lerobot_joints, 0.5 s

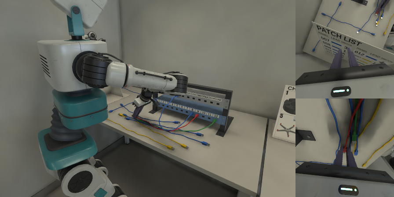R joints 76 19 -104 91 -88 46 -33, 400 78 18, -9 49 -87, -98 -19 0, 13. L joints 139 90 -121 87 -77 94 135, 414 525 269, 24 -24 -94, -70 -71 0, 23. Torso joints 343. Base. Camera -152 -754 530, 58 73 -36, 78 -62 0
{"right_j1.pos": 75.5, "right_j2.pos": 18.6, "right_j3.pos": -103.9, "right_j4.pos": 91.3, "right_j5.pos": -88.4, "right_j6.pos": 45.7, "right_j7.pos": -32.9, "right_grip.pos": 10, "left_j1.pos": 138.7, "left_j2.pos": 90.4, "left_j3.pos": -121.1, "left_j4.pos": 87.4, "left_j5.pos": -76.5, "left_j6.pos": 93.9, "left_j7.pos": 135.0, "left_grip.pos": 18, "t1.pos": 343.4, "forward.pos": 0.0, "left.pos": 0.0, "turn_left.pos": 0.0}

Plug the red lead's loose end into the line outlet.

{"right_j1.pos": 81.2, "right_j2.pos": 23.3, "right_j3.pos": -101.6, "right_j4.pos": 99.2, "right_j5.pos": -87.0, "right_j6.pos": 49.3, "right_j7.pos": -27.1, "right_grip.pos": 0, "left_j1.pos": 138.8, "left_j2.pos": 90.5, "left_j3.pos": -121.1, "left_j4.pos": 87.5, "left_j5.pos": -76.5, "left_j6.pos": 94.0, "left_j7.pos": 135.2, "left_grip.pos": 18, "t1.pos": 343.4, "forward.pos": 0.0, "left.pos": 0.0, "turn_left.pos": 0.0}
